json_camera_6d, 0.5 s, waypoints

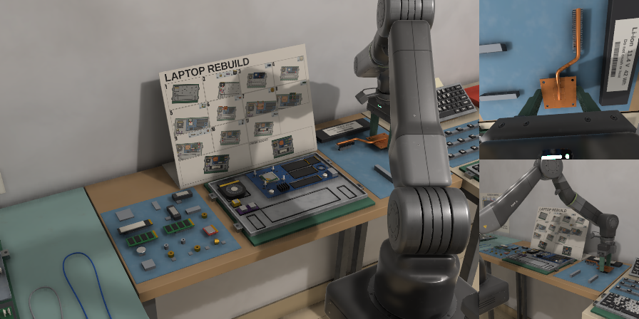R 407 -61 1633, 1 85 52, -46 -46 76, 67. Base. Camera 835, -1 -85 -52
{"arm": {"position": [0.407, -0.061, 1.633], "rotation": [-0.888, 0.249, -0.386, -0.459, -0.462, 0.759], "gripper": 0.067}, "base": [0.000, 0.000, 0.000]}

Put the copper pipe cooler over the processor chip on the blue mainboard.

{"arm": {"position": [0.357, -0.075, 1.592], "rotation": [-0.888, 0.248, -0.386, -0.459, -0.462, 0.759], "gripper": 0.057}, "base": [0.000, 0.000, 0.000]}
